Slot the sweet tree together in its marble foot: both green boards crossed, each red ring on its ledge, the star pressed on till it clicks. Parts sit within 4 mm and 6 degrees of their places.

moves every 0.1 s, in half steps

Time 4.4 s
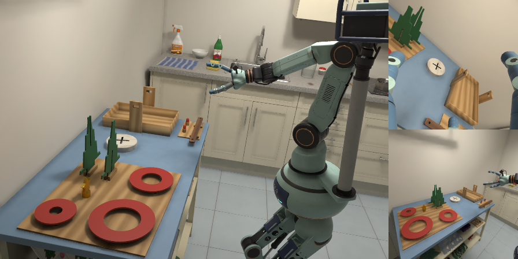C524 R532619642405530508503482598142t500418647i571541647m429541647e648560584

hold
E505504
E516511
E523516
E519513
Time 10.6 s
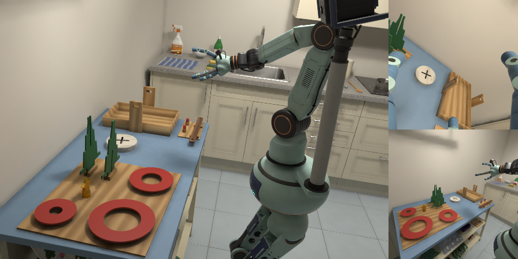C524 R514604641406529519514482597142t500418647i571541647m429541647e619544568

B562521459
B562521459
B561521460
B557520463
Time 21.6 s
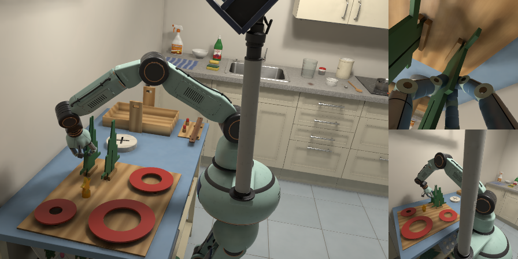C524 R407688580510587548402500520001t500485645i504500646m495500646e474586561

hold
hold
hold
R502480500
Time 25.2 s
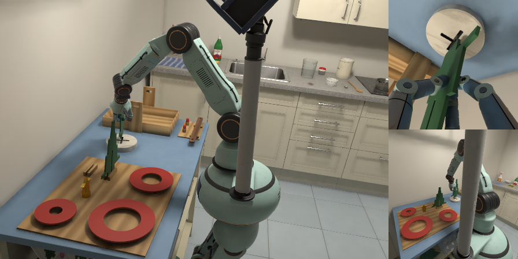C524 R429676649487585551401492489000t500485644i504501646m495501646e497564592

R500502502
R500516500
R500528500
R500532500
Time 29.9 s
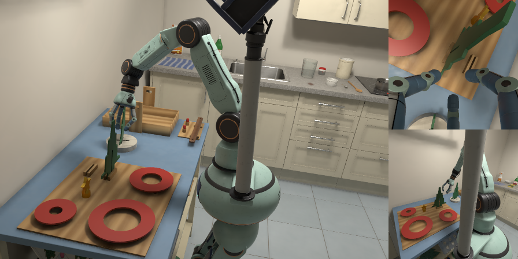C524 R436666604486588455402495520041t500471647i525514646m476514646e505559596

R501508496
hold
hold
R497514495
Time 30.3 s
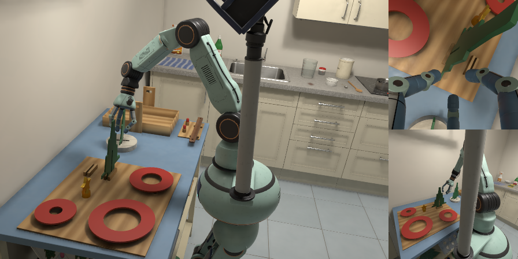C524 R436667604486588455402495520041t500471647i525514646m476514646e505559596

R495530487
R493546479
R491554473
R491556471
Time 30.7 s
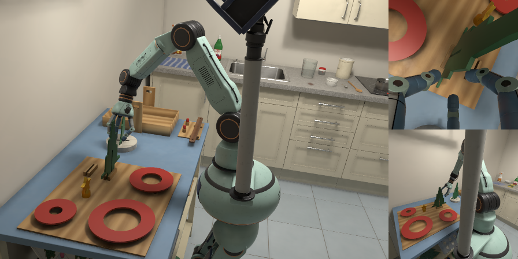C524 R435677599487588455402495520041t500471647i525514646m476514646e500562596

R491554473t500505500i496498500m504498500
R494544477
R496532483500500500500t500505500i496498500m504498500
R498518490t500504499i495497498m505497498
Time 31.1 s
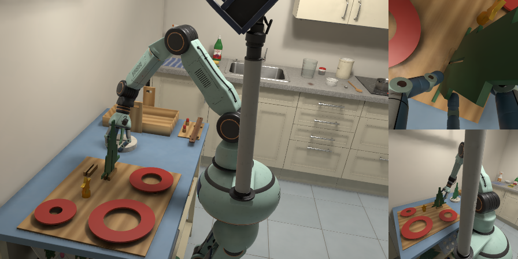C524 R433686595487588455402495520034t500476647i522512646m479513646e495567596

Rt500511495i485492493m514491493
Rt500499500i500500501m500500501
Rt500501501i500500502m500500502
Rt500499503i502501504m498501504
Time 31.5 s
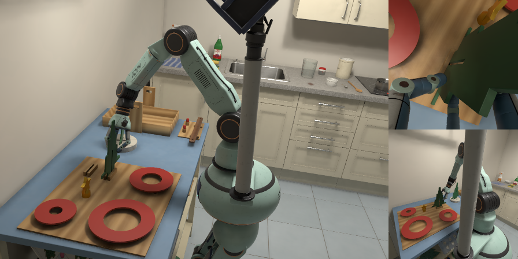C524 R433687594487588455402495520023t500480645i516509645m484509646e494567596

Ri498499501m502499501
Rt500504500i496498500m504498500
Rt500505500i495497500m505497500
Rt500505500
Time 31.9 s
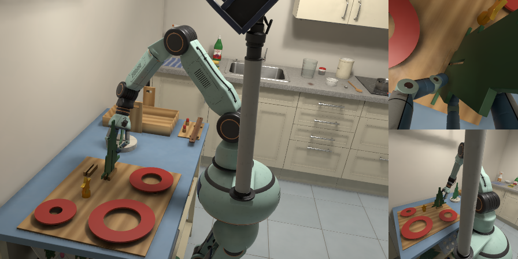C524 R433687594487588455402495520017t500483646i514508647m486508647e494567596

Rt500505500i496498500m505497500
Rt500505500i495497500m505497500
Rt500500499i495497500m501499500
Rt500499499i495496499
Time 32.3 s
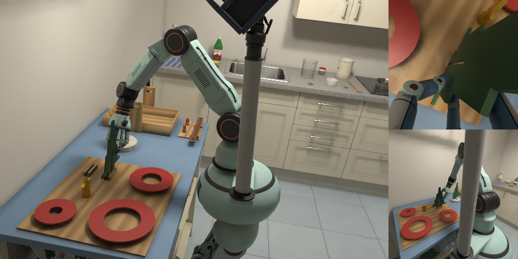C524 R433687594487588455402495520008t500487647i509506648m490506648e494567596

Rt500503499i497498499m503498499
Rt500517493i484490489m518489489
Rt500528483i472483475m531482474
Rt500534474i465477461m536477461
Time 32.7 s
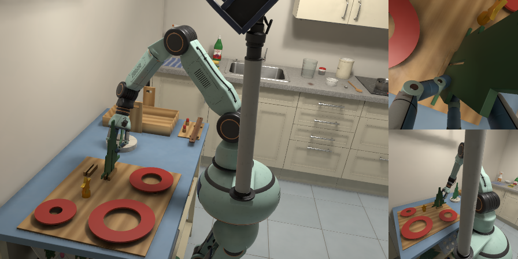C524 R433687594487588455402495520002t500488647i506505646m494505646e494567596

Rt500533475i466478462m534477463
Rt500532476i465478462m535478462
Rt500531477
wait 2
R500476500
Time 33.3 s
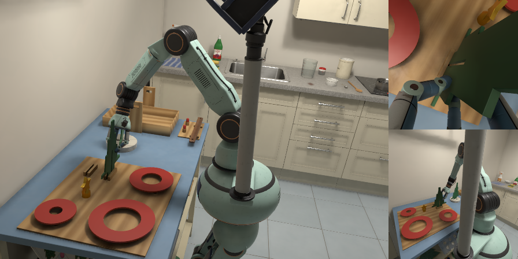C524 R433687594487588455402495520000t500490646i505505646m495505645e494567596

R502450500
R505426503500502500500
R505408511500506500500m534478463
R505402528500518500500
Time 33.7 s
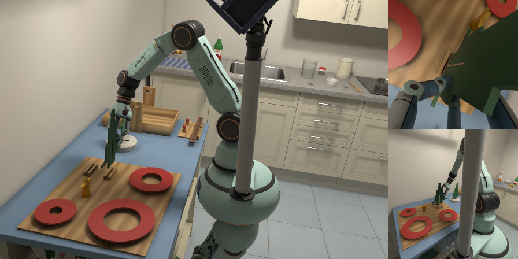C524 R434672595485589456403495522000t500490646i505505646m495505645e503560593

R507404546500528498500
R507406560498534499500
R506410564498536499500
R508412564500536498500
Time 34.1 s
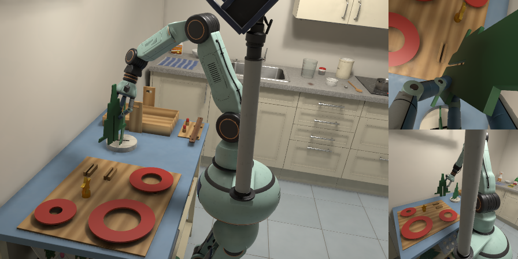C524 R435651607476588460411496546000t500490646i505505646m495505645e514552592

R508412564500538498500
R506418564500538498500
R507424566500538498500
R506432564500538500500
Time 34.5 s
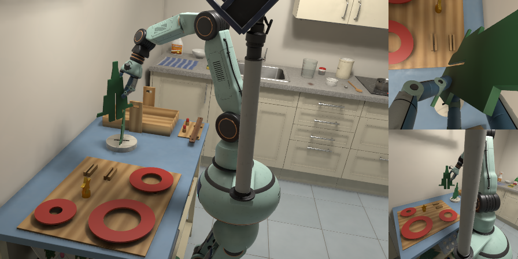C524 R436635620467589467425497566000t500490646i505505646m495505645e522549591

R506438564500538500500
R506444564500538500500
R506452564498538500500
R506460564498538500500
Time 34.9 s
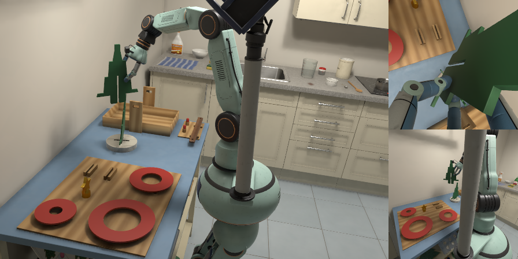C524 R437620637458588478451498587000t500490646i505505646m495505645e526548591

R506464564499538502500
R508468564499538502500
R508470564500538500500
R506478563500538500500
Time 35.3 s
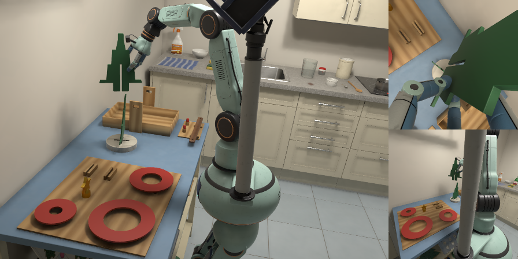C524 R439613652453588490478500598000t500490646i505505646m495505645e526548594

R504488557500534500500
R503514534500520500500
R501536512500508502500
R500528502
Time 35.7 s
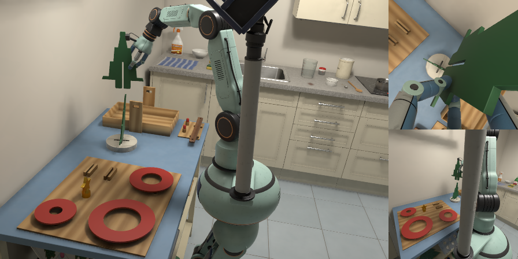C524 R439615660452588497495500600000t500490646i505505646m495505645e526549596

R500510498
hold
hold
R502512500
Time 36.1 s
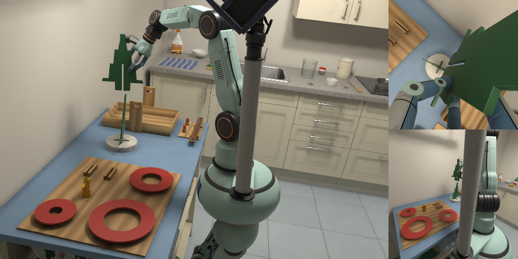C524 R439616660452588498495500600000t500490646i505505646m495505645e526549596

R506526499500500502500
R506532499
R504536499
R502546500
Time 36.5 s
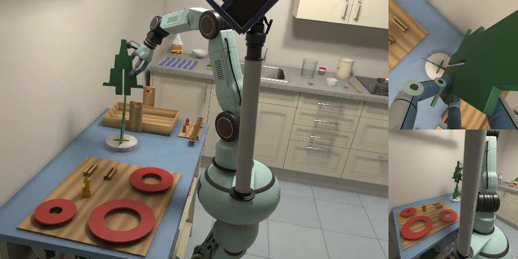C524 R440623660451587498495500600000t500490646i505505646m495505645e526549596

R502556500
R502568500
R504580499
R504584501
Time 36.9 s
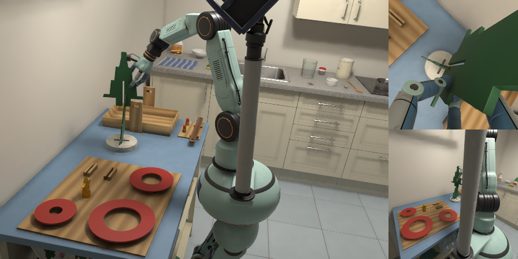C524 R440636659451587498495500600000t500490646i505505646m495505645e523551599

R502582501
R502572500
R500562500
R496558501
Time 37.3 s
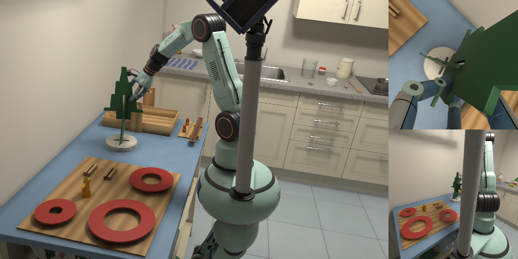C524 R441653660451587498495500600000t500490646i505505646m495505645e519554603

R494564501
R492564502
R494566501
R498568500
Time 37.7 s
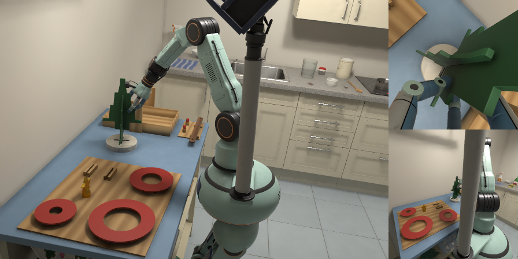C524 R439669660451587498495500600000t500490646i505505646m495505645e514559609

R500566500
R500556500
R500546500
R500540500
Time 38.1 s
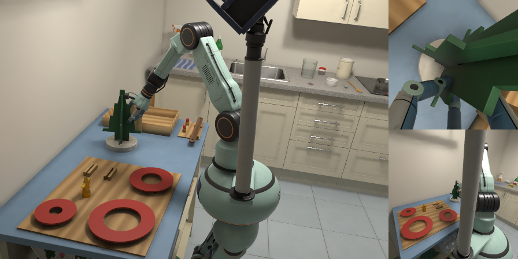C524 R439681660451587498495500600000t500490646i505505646m495505645e509565614

R500532500
R500518500
hold
hold
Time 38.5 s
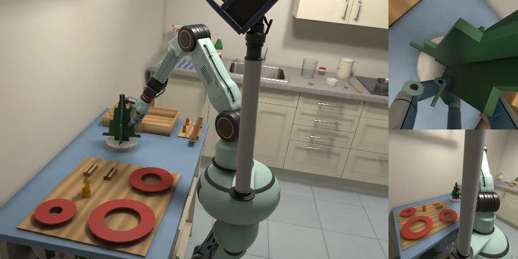C524 R439687660451587498495499600000t500490646i505505646m495505645e507567616

hold
R500500500t500517490i480487484m520487484
Rt500501500i499500500m501500500
Rt500498500i502501500m498501500
Rt500496500i503502500m497502500
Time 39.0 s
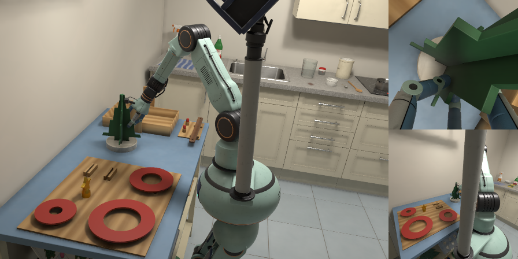C524 R439686660451587498495499600006t500487647i507507646m493507646e507567616

Rt500490499i510505499m490504499
Rt500486499i512505500m488505500
Rt500492500i511504501m489504501
hold
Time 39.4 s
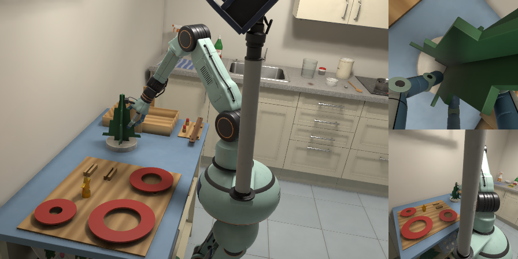C524 R439687660451587498495499600030t500475646i518511646m482511646e507567616

Rt500501501
Rm498501500
Ri501500500
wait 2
R510480499
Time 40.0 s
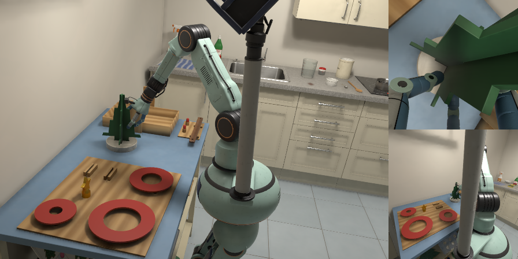C524 R439687660451587498495500600032t500476647i520512647m479512646e507567616

R525458500
R537438501
R544420495t500496500i504502500m497502500
R542418471502500500500
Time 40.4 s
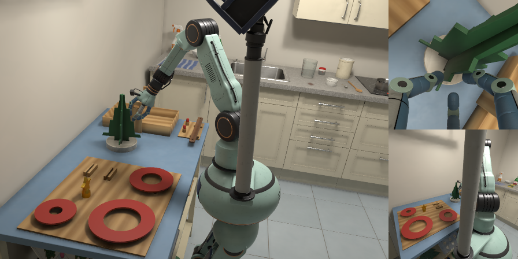C524 R445676660451587498495499600032t500476647i520512647m479512646e516559610

R533424444t500495500i505503500m495502500
R516446417502500501500t500496500i504503500m496502500
R500468401504500501500t500495500i505503500m495503500
R491480393504502501500t500495500i505503500m495503500
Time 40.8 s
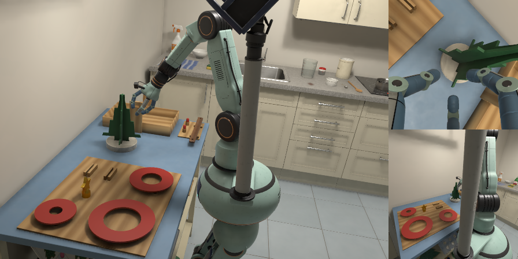C524 R451662646450587501496497600044t500470647i526515647m474515646e525549594

R490484389t500495500i505502500m495503500
R491486391502500500500t500494500i505503500m495503500
R493488390502500500500t500495500i504503500m496502500
R495494392501502496500t500494500i506503500m494503500
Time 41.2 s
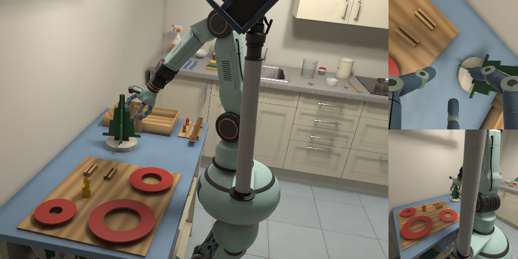C524 R449658619450586504497493600059t500462647i532519647m468519646e533544580

R497498391500502494500t500495500
R498502393499500490500t500494500i506503500m494504500
R499506391497500488500t500495500
R502512392497500486500t500493500i506504500m494504500
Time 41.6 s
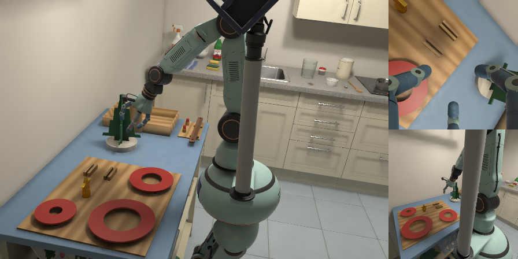C524 R449658595456590506498493600073t500455647i538522647m462522646e538543574

R505518391496502483500
R506524395495502479500i504502500m496502500
R509528397494500477500i502501500
R510530394494500475500
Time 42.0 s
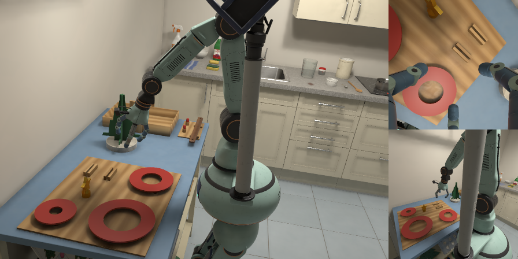C524 R451663571470595504497495600083t500451647i543525647m457525646e534543572

R511532396491500473500
R511534398491500473500
R509536399493502473500
R508546403494502475500
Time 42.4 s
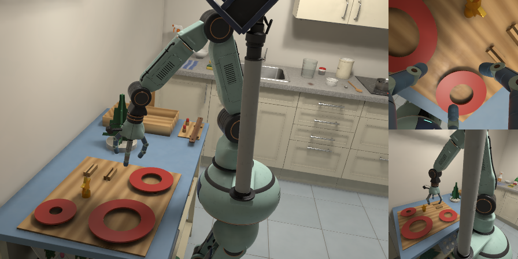C524 R455671548489599500497499600084t500450647i543525647m457525646e522547565

R507560414493500479500
R505578445494500485500
R503590472
R501580489
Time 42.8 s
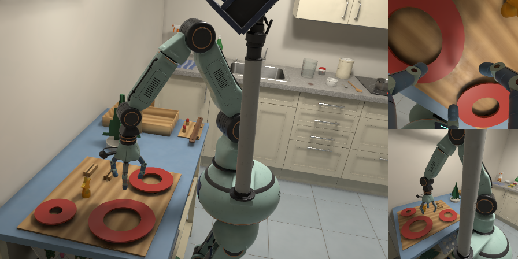C524 R456687535500600498498502600084t500450647i543525647m457525646e506555557

R501558498
R500530502
hold
R500500500
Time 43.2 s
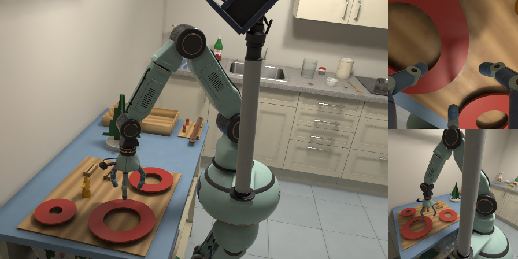C524 R456695535500600498498502600084t500450647i543525647m457525646e501559555

hold
R500502500
R500516500
R500530498
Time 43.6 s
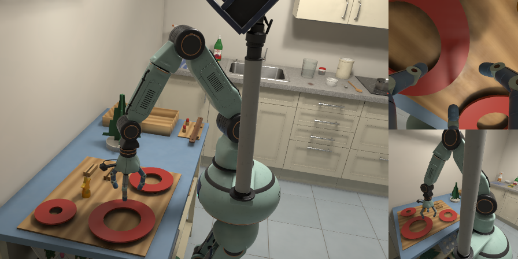C524 R456697535500600497498503600084t500450647i543525647m457525646e500560555

R499542496
R500550498
R500546498
R500536498
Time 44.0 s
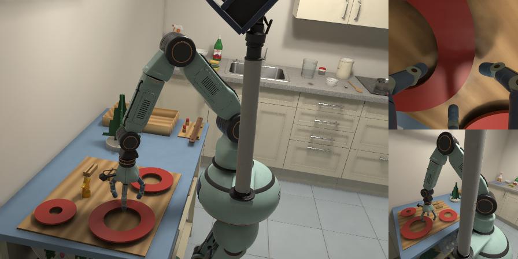C524 R456707534500600498498502600084t500450647i543525647m457525646e493566552

R500520500
hold
hold
Rt500506500i495497500m505497500
Rt500512500i490494500m510494500
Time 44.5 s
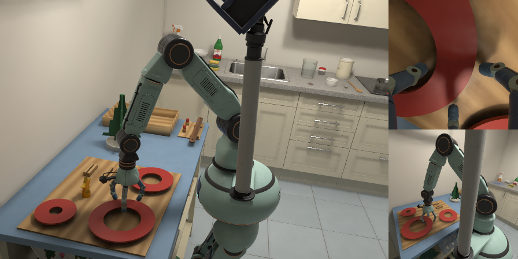C524 R456709534500600497498503600084t500451647i543525647m457525646e491567552

Rt500512500i490494500m510494500
Rt500512500i489494500m510494500
Rt500501500i499500500m501500500
Rt500504498i496498498m504497498
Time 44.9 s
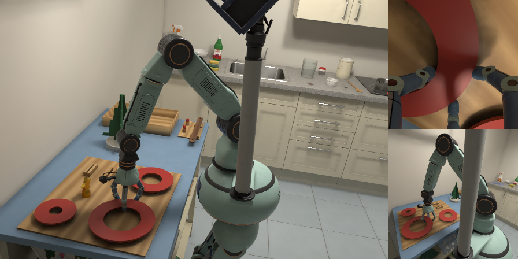C524 R456709534500600497498503600061t500462647i533519647m466520647e491567552

Rt500509496i489493496m511493496
Rt500514495i484490494m517489494
Rm515490495
Rt500516496i487489495m515489495
Ri488489496
hold
Ri489488496m513488496
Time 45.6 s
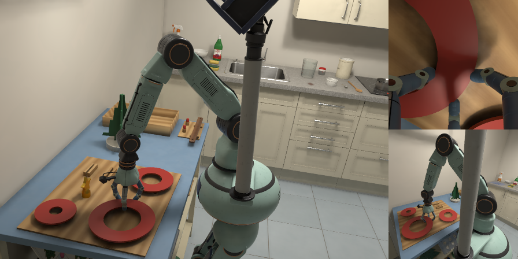C524 R456709534500600497498503600055t500463646i528518646m470519645e491567552

R500496500
R500478500
R500456502
R501430506m512487495
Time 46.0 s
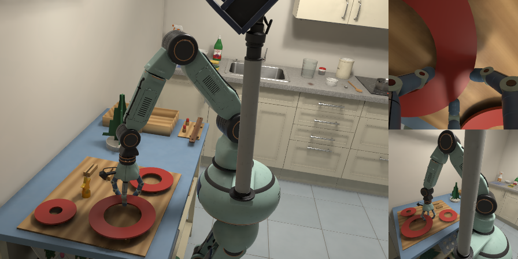C524 R456702534500600498498502600055t500462646i529517646m471519646e495564553

R500414516500504498500
R497416544498508499500
R493426572498510500500m511487495
R492438589500512500500i490488495
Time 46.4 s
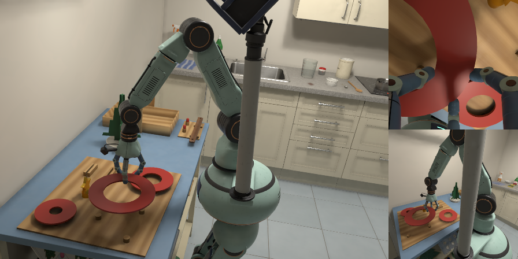C524 R455684546499600497504504600055t500462647i529517646m470518646e507554561

R493446593500514498500
R492446591500514498500
R493446593500514500500
R493446595500514500500i491489496m510487495
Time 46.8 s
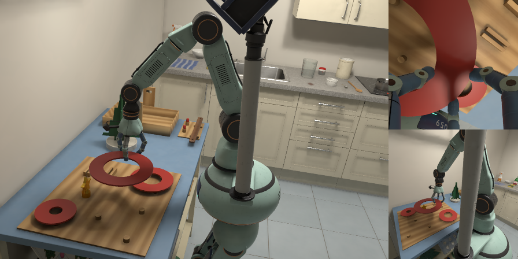C524 R453674564499600496513504599055t500462647i529516645m470517646e516549570

R491448593500514500500
R491448593500516500500
R491450595500516500500
R492452597500514500500
